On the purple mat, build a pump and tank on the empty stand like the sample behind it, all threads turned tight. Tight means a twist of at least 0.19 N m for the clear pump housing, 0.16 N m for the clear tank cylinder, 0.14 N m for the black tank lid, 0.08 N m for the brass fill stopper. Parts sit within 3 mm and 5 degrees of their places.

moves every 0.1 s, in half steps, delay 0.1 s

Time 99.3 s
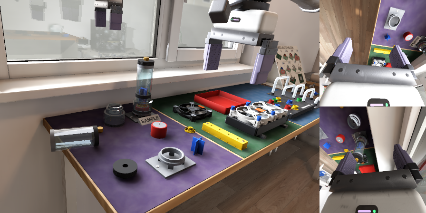C521 R460515457500600500437500578094e510459521 L540524355500600500437500578094e608474400

hold
B502500503
B506500511
B512500523
B519500536
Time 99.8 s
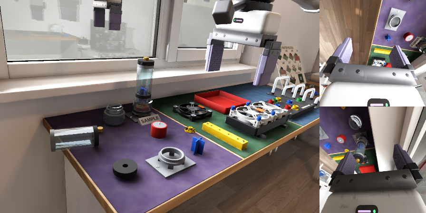C521 R459515451500600500434500576094e506459517 L542524352500600500434500576094e608474399

B526499547
B531498556
B535497564
B539494571
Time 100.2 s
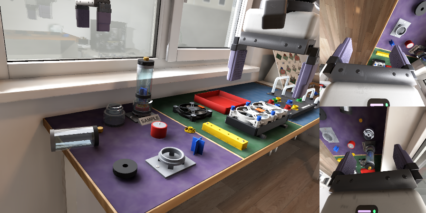C521 R454515419500600500423500564094e491459491 L551524334500600500423500564094e610474391

B542491576
B544489579
B544487580
B543484580
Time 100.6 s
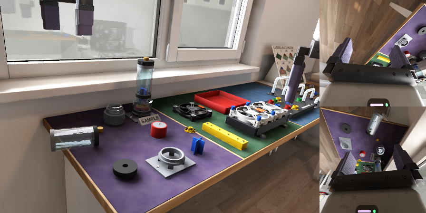C521 R453515374500600500411500545094e472459453 L567524313500600500411500545094e611474382

B541482578
B538481574
B533481568
B527481560
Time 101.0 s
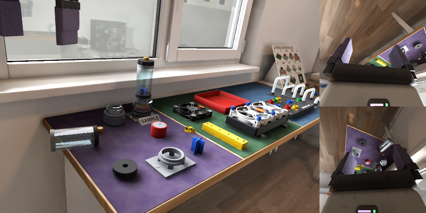C521 R458515334500600500403500525094e460459416 L583524300500600500403500525094e611474377

B522483551
B518486542
B513489531
B507493519
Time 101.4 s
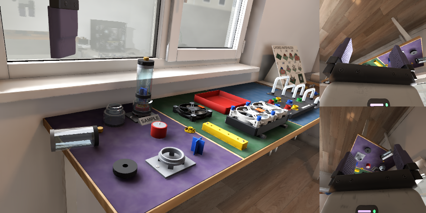C521 R465515314500600500401500512094e456459395 L592524296500600500401500512094e610474376

hold
hold
hold
hold
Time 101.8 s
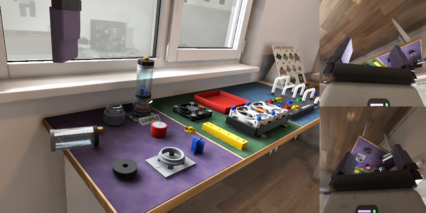C521 R465515312500600500401500511094e455459393 L593524296500600500401500511094e611474376

hold
hold
R515516531500500500480
R529532567
R540546595
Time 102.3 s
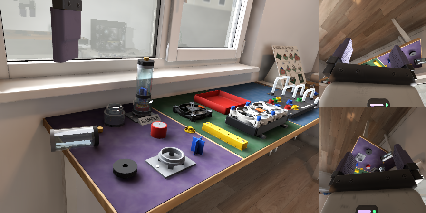C521 R467517316500600500401500511094e455462399 L593524296500600500401500511094e610473376

R544548600
R546550601
R545552604
R545552604
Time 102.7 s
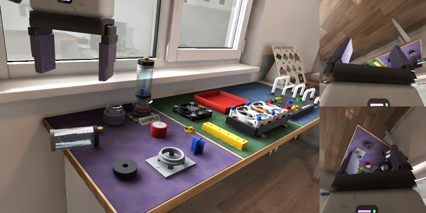C521 R476527337500600500401500511074e454466417 L593524296500600500401500511094e610474376

R545552604
R545552606
R545552604
R547550603
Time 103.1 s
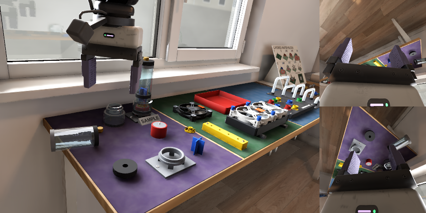C521 R486538360500600500401500511074e456467434 L593524296500600500401500511094e610474376

R547550603
R545550606
R545552604
R545552604
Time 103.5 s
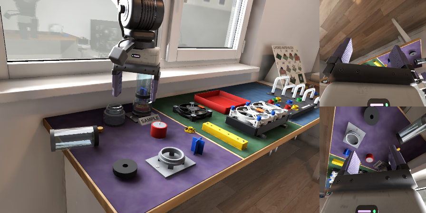C521 R495549382500600500401500511074e461468448 L593524296500600500401500511094e610474376

R547552603
R545550604
R545552604
R540556593
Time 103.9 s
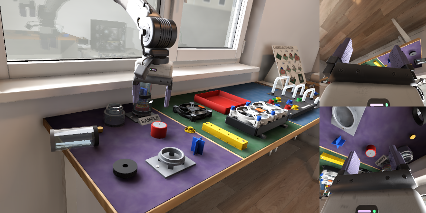C521 R505560403500600500401500511074e469467461 L593524296500600500401500511094e610474376

R536562579
R523558548
R510548522
R499528502
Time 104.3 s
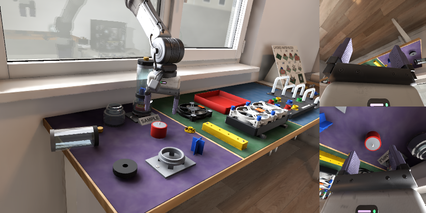C521 R512572418500600500401500511074e477469464 L594524296500600500401500511094e610474376

hold
hold
hold
R500512500
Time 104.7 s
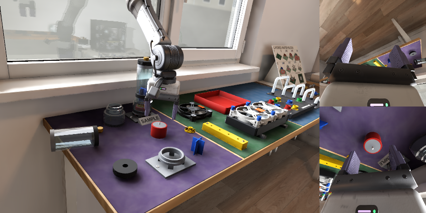C521 R511574418500600500401500511074e477470463 L593524296500600500401500511094e610474376

R501524502
R502538501e513514478
R502544499
R499538498
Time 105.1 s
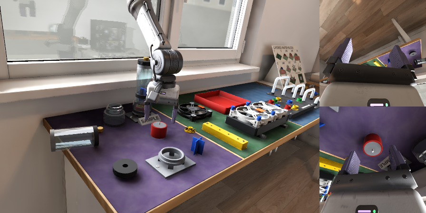C521 R512580418500600500401500511074e480472459 L593524296500600500401500511094e610474376

R500526500
R501512502
hold
hold
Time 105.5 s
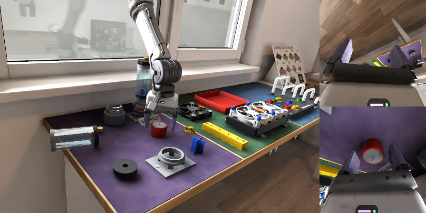C521 R512585418500600500401500511074e482474458 L593524296500600500401500511094e610474376

R498500501500498500460
R498500501500498500460
R500500500500500500460
hold
R500500500500500500460
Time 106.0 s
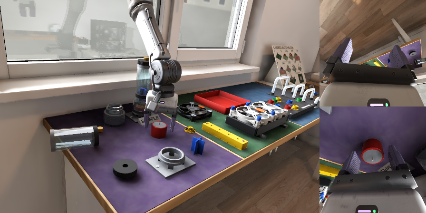C521 R511585418500600500401500510063e482474457 L593524296500600500401500511094e610474376

R500500500500500500460
R500500500500500500460
R500500500500500500490
R499494498500500500490
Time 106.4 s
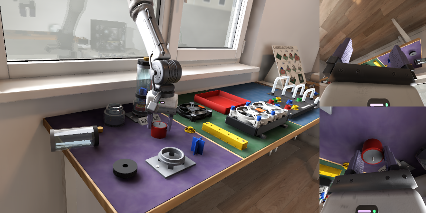C521 R512585418500600500401500510051e482474457 L593524296500600500401500511094e610474376

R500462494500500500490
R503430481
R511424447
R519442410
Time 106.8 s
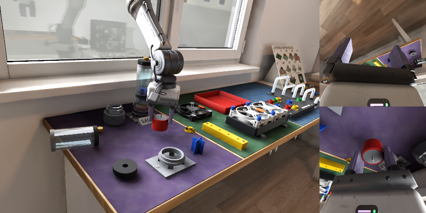C521 R512574414500600500400500510051e477471460 L593524296500600500401500511094e610474376

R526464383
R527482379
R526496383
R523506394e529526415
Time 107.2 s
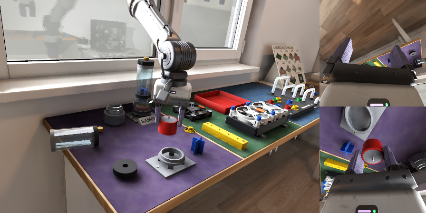C521 R518569389500600500401500510051e482477446 L593524296500600500401500511094e610474376

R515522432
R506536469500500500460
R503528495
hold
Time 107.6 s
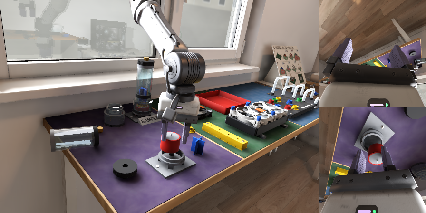C521 R520574379500600500401500510041e486480436 L593524296500600500401500511094e610474376

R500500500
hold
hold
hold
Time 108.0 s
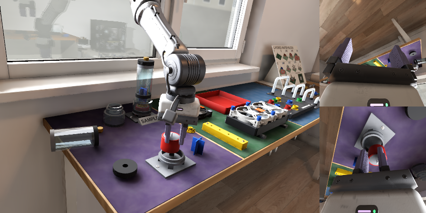C521 R520574379500600500401500510016e486480436 L593524296500600500401500511094e610474376

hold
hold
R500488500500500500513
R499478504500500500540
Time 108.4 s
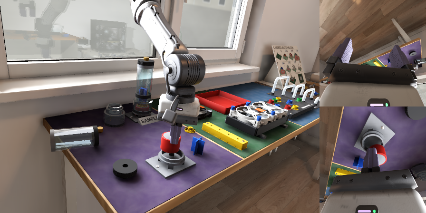C521 R520573379500600500401500510000e486480436 L593524296500600500401500511094e610474376

R494480524500500500540
R491490542500500500540
R493496535500500500540
R497498513500500500540
